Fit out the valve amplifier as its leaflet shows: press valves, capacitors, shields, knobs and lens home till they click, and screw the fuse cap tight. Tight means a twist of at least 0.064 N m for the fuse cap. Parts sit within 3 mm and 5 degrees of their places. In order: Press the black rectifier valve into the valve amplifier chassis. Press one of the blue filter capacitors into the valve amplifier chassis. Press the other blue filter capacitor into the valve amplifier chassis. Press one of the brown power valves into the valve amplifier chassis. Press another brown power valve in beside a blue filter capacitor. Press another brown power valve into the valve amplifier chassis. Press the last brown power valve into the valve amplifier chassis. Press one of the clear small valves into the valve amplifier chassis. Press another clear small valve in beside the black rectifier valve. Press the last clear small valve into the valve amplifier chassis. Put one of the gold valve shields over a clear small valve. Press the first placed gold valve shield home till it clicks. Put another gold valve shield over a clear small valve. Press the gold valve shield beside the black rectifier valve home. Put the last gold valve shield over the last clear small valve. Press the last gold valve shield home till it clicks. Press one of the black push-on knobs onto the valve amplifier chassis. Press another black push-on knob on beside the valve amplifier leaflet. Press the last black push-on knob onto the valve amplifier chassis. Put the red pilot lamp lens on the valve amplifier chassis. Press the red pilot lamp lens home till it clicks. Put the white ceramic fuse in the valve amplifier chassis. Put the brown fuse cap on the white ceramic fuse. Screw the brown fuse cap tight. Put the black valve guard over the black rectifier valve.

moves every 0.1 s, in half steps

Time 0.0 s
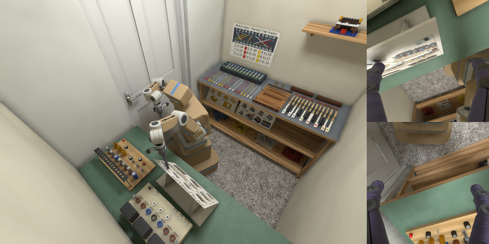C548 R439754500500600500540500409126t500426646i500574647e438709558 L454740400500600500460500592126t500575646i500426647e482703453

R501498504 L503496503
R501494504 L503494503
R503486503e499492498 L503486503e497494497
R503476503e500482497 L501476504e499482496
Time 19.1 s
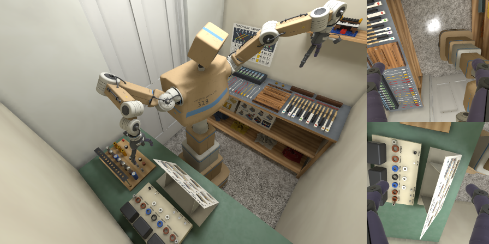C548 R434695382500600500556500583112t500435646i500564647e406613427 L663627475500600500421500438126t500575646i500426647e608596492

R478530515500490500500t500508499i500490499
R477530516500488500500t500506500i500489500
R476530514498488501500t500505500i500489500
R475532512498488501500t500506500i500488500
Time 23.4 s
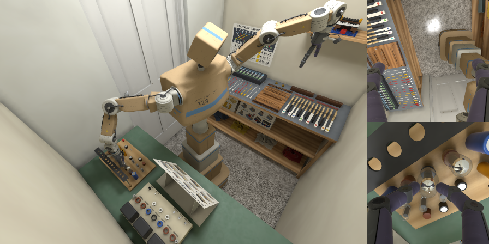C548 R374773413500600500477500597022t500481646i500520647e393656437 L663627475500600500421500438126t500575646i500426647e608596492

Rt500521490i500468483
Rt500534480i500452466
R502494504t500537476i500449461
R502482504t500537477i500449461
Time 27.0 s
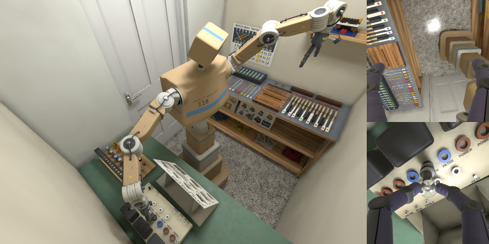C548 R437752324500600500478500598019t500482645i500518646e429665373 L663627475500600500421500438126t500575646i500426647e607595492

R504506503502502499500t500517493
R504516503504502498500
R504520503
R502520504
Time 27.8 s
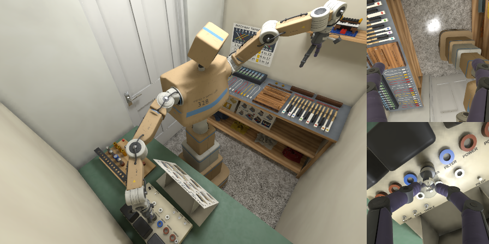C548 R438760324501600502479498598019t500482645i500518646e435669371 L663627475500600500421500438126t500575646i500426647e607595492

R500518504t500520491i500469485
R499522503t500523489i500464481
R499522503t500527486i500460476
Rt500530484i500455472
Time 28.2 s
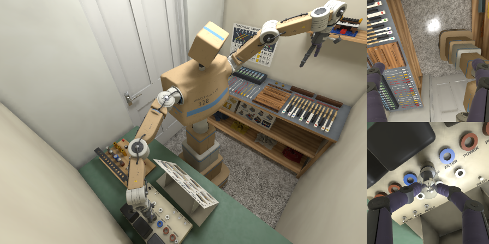C548 R438761324501600502479498598018t500484644i500518645e436670371 L664627476500600500421500438126t500575646i500426647e608595492

Rt500532481i500452467
Rt500535478i500448462
R497516504
R497508504
R497500504
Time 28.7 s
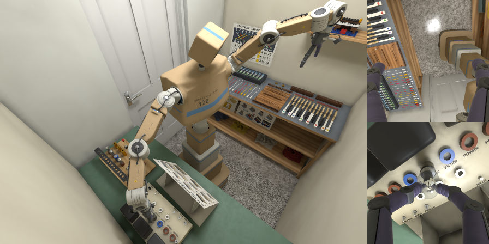C548 R438761324501600503479498598018t500484644i500518645e436670371 L664627475500600500421500438126t500575646i500426647e608595492

R497492504
R497488504
R497488504
hold
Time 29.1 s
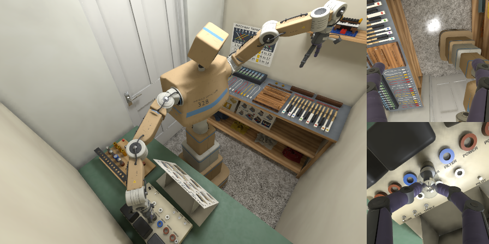C548 R438760324501600503479497598018t500484644i500519646e435669371 L663627474500600500421500438126t500575646i500426647e607595492

R497488504
hold
Rt500528485i500457474
R497492504t500510496i500483494
R497496504t500499500i500501500
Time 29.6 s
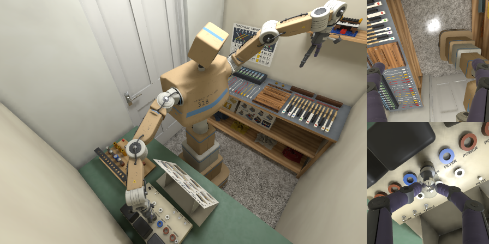C548 R438760324501600503479497598019t500483644i500519646e435669371 L663627475500600500421500438126t500575646i500426647e607595492

R497498504t500497500i500503500
Rt500496500i500504500
Rt500492501i500507500
Rt500491501
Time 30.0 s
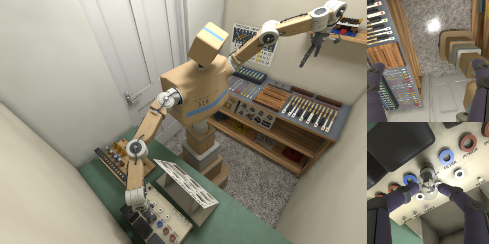C548 R437761324501600503479498598029t500478645i500524646e435669371 L663627475500600500421500438126t500575646i500426647e607595492

Rt500494501i500504500
hold
R504494507
R504494507
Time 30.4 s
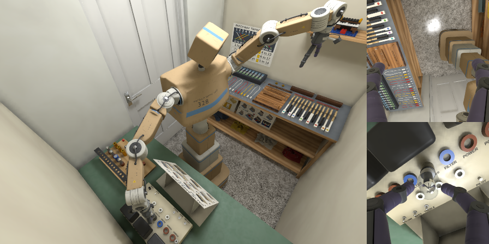C548 R438760324501600503479498598039t500472646i500527646e435669371 L663627475500600500421500438126t500575646i500426647e607595492

hold
hold
R501482506
R499464507
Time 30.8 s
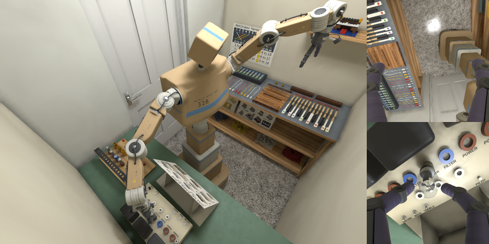C548 R438759324501600503479498598039t500472646i500527646e434668372 L663627475500600500421500438126t500575646i500426647e607595492

R493440517e467462510
R484428535t500498500i500502500
R465452564
R449484586500502500500
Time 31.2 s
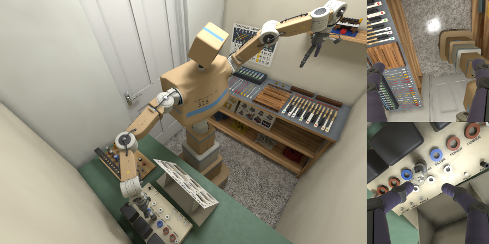C548 R434748331500600502479498598042t500470646i500529646e421660378 L663627475500600500421500438126t500575646i500426647e607595492

R443506597
R442514600
R444518599499500498500
R444518599
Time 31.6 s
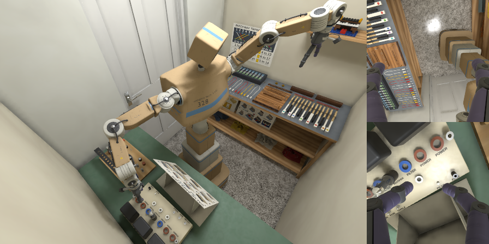C548 R422751350500600501480499598043t500470646i500529646e407651392 L663627475500600500421500438126t500575646i500426647e608595492

R445516601
R444516599500502500500e473466554
R442518600e476470554
R444518595e479476553
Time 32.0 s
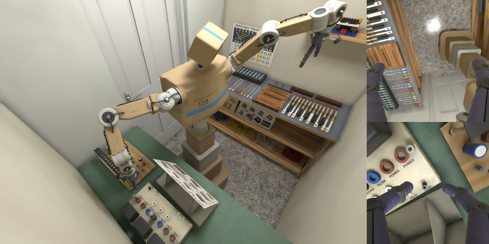C548 R410756370500600501481499598043t500470646i500529646e401643404 L663627475500600500422500438126t500575646i500426647e608595492

R442518598497500499500
R444518595
R450524587
R458534577500502500500
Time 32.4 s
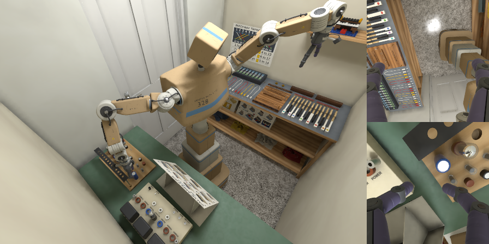C548 R398761389500600500481500598043t500470646i500529646e398639413 L663627475500600500421500438126t500575646i500426647e608596492

R474546546
R489550519e500538482
R498540505e502534481
R499524503
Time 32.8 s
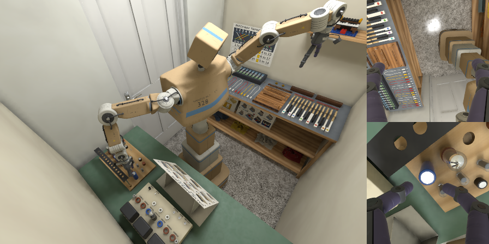C548 R395771395500600500481500598043t500470646i500529646e398646410 L663627474500600500421500438126t500575646i500426647e608596492

hold
hold
hold
R501498502
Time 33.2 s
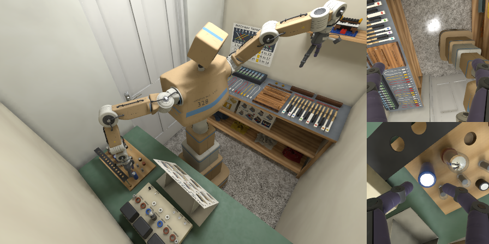C548 R395772395500600500482500598043t500470646i500529646e398647410 L663627475500600500421500438126t500575646i500426647e608596492

R501500502
R499510503
R498520501
R498528501e514526462
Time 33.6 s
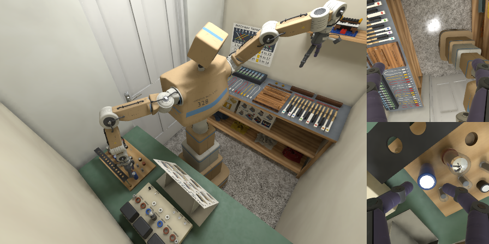C548 R395774395500600500481500598043t500470646i500529646e398649407 L663627475500600500421500438126t500575646i500426647e608596492

R498530501t500505500i500495500e527524442
R501526502e527524446
R502516504e519520466
R500506504t500504500i500495500
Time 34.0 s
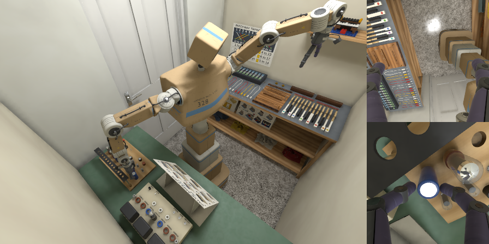C548 R395780394500600500482500598034t500474646i500525646e403654398 L663627474500600500421500438126t500575646i500426647e608595492

R500500504t500504500
Rt500504500i500496500
Rt500506498i500490497
Rt500521491i500468485
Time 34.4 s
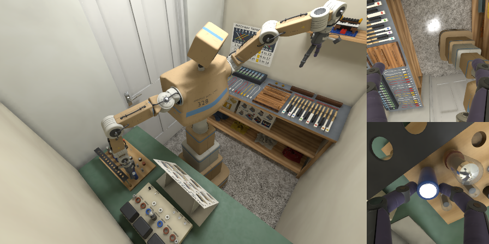C548 R395781395500600500482500598029t500477646i500523647e404654397 L663627475500600500422500438126t500575646i500426647e608595492

Rt500534481i500452469
Rt500538478i500449464
hold
R499496503i500449463
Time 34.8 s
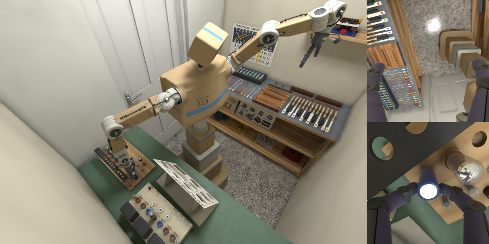C548 R395781394500600500481500598025t500479645i500521646e404655397 L663627475500600500421500438126t500575646i500426647e608595492

R498498501
R497498499
hold
hold
hold
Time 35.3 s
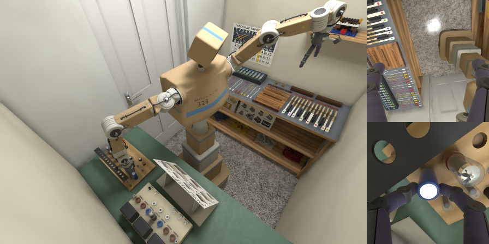C548 R394781394500600500482500598025t500479645i500521646e404655397 L663627475500600500421500438126t500575646i500426647e608595492

R502482504
R502464504e488466521 Le502502499
R503436501e486440531
R511416495e488424539
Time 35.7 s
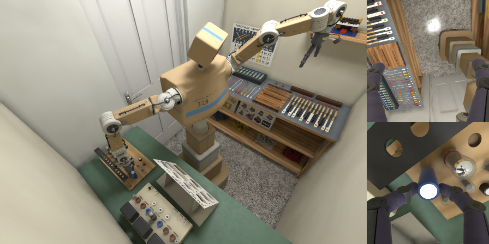C548 R394774394500600500482500598025t500479645i500521646e402648401 L663627475500600500421500438126t500575646i500426647e608595492

R539420474500502500500
R565438455500504500500
R577454439500506500500
R580456431499506498500
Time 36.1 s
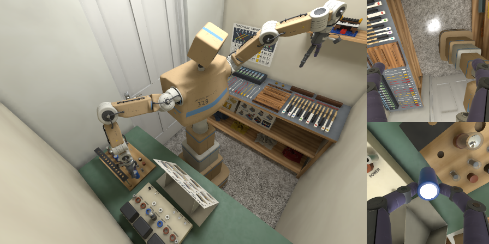C548 R406761385499600500484500599025t500480645i500521646e401638405 L663627475500600500422500438126t500575646i500426647e608596492

R577458431501506497500
R573458431502506499500
R568456426500506500500
R567456420500506500500
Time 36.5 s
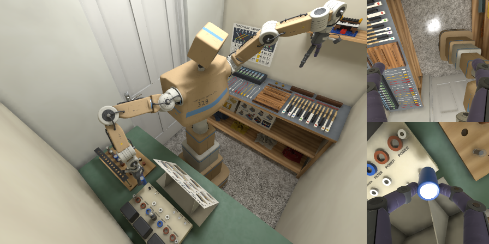C548 R421752370500600500488500599025t500480645i500521646e403639401 L663627475500600500421500438126t500575646i500426647e608596492

R562456418500506500500
R559456417500506500500
R553456413498506501500
R546460417498506501500
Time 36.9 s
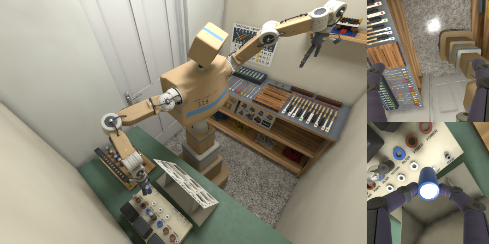C548 R433744352500600500493500600025t500480645i500521646e408647392 L663627475500600500421500438126t500575646i500426647e608595492

R533470441500504500500
R519482471
R509488482
R506488486498502501500
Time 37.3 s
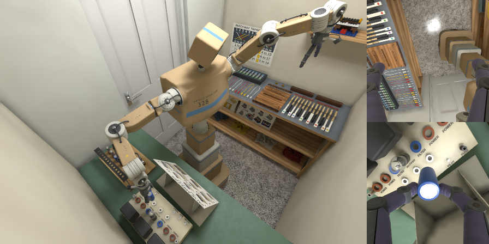C548 R438739343500600500495500600025t500480645i500521646e412654386 L663627475500600500421500438126t500575646i500426647e608595492

R508490485
R510490484e515514481
R510490484e519512479
R509488482e520494481 Le501498497
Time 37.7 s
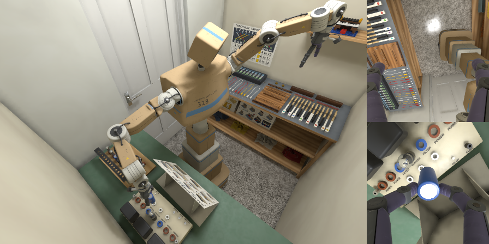C548 R440738339500600500496500600025t500480645i500521646e415656383 L663627475500600500421500438126t500575646i500426647e607595492

R508488485500502500500e520488481 Le503504496
R510482471e529484472 Le504508496
R519476439498504501500e560480450
R526486413499506503500e592482434
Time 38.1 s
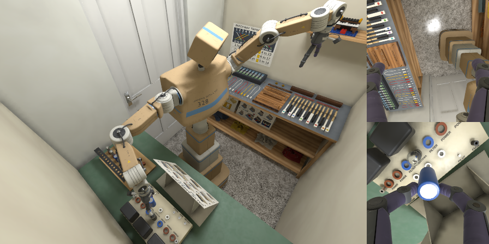C548 R442736331501600500497500600025t500480644i500521646e421653377 L663627475500600500422500438126t500575646i500426647e608595492

R526518413499506503500e608492435
R519550426e609516446
R509572455496502502500
R504584480
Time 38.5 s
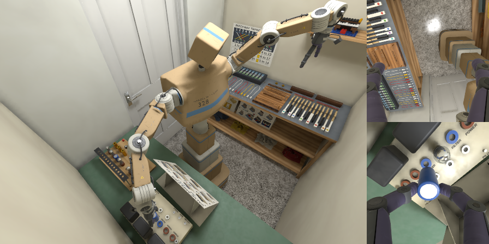C548 R447745316499600501500499600025t500480644i500521646e442656367 L664627474500600500421500438126t500575646i500426647e608595492

R499576498
R500562504
R503540505
R503522505
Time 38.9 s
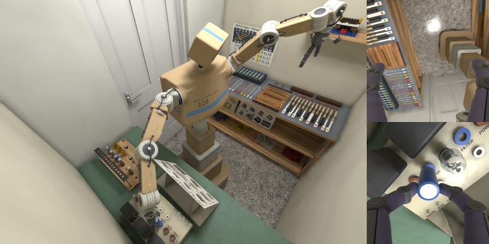C548 R446758315499600500500500600025t500480644i500521646e448664366 L663627475500600500421500438126t500575646i500426647e607595492

hold
hold
hold
hold
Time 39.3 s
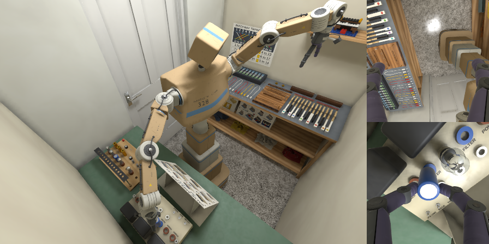C548 R447759315499600500500500600025t500480644i500521646e448665366 L663627475500600500421500438126t500575646i500426647e608595492

hold
R502496508
hold
hold
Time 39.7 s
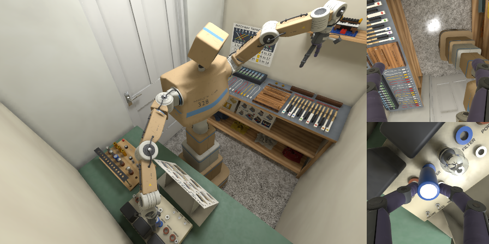C548 R447760315499600500500500600025t500480644i500521646e447665366 L663627475500600500421500438126t500575646i500426647e608595492

hold
R501506506502500499500
R502514508504500498500
R504518507504500498500
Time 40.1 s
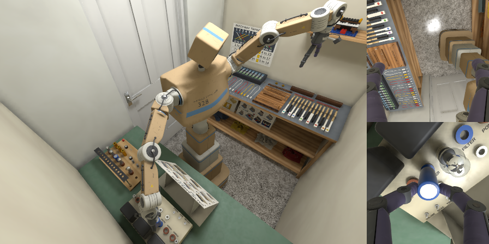C548 R447762316500600501500499600025t500480644i500521646e450667365 L663627475500600500421500438126t500575646i500426647e608595492

R503516505
R502516504
R501514506t500536480
R501514506
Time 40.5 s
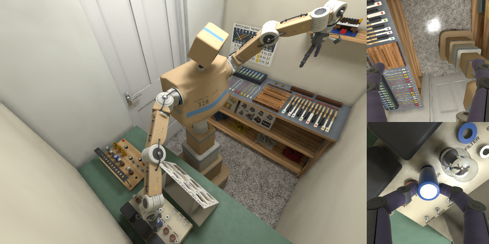C548 R447766316500600502501498600025t500480644i500521645e454672366 L663627475500600500421500438126t500575646i500426647e607595492

R501514506
R501516506
R498516505
R499514507
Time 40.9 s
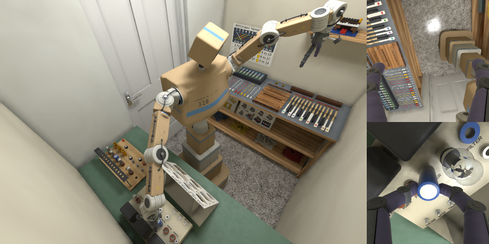C548 R447768316500600502501498600025t500480644i500521645e457675366 L664627475500600500421500438126t500575646i500426647e608595492

hold
R501508506
hold
hold
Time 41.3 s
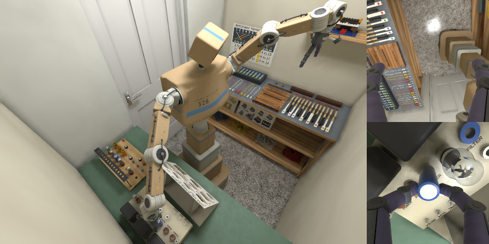C548 R447768316500600501501499600025t500480644i500521645e457675366 L664627475500600500421500438126t500575646i500426647e608596492

R500504504502500499500t500528487i500458476
R500500504t500510497i500484495
R500498504t500499500i500501500
R499496507t500497500i500502500
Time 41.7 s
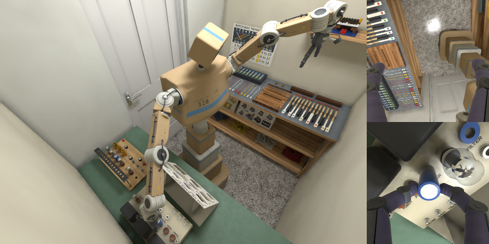C548 R447768315501600502501498600029t500478645i500524646e457675366 L663627475500600500421500438126t500575646i500426647e608596492

R499494507t500495500i500503500
Rt500493501i500505501
Rt500494501i500506501
Ri500504501
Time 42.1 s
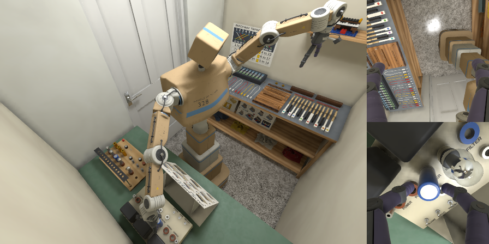C548 R447768316501600502501498600041t500471645i500529647e456674366 L663627475500600500421500438126t500575646i500426647e607595492

Ri500501500
hold
R501490506
R501476506
R501456506
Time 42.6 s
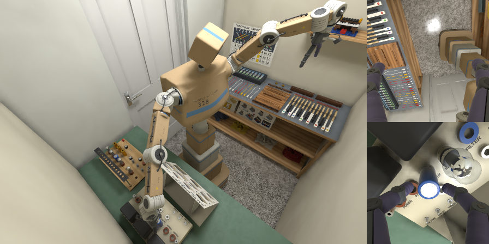C548 R447766315501600502501498600042t500470646i500529647e455673366 L663627475500600500421500438126t500575646i500426647e607595492

R501436506
R500428509
R500432509
R500450509
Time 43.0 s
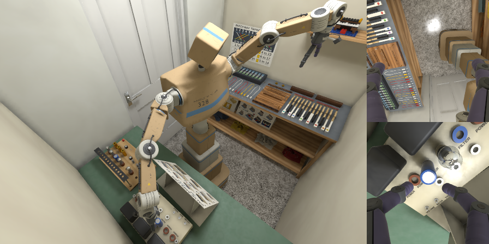C548 R447753315501600502501498600042t500470646i500529647e448662365 L663627475500600500421500438126t500575646i500426647e607595492

R502466508
R501480506
hold
hold
